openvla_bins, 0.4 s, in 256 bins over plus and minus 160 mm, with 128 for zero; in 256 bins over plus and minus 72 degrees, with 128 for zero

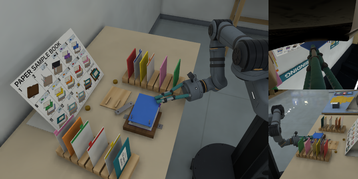R 108 49 1009, -95 29 -13, 30 95 -8, 10. Base. Camera 832, 0 -70 -72

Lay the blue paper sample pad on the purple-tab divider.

127 135 133 134 129 127 49 128 128 128
